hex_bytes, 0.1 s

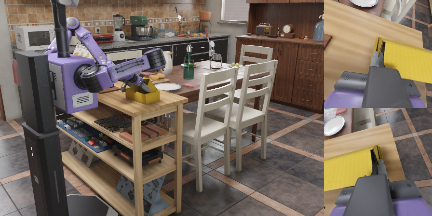R -94 480 1806, 57 64 51, 64 5 -77, 7. L -207 480 1929, 55 64 53, 72 -4 -70, 2. Base. Camera 571, 0 32 95, 100 1 0

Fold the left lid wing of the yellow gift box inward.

77A815760800800800D6B800800800800800800F7B800800800
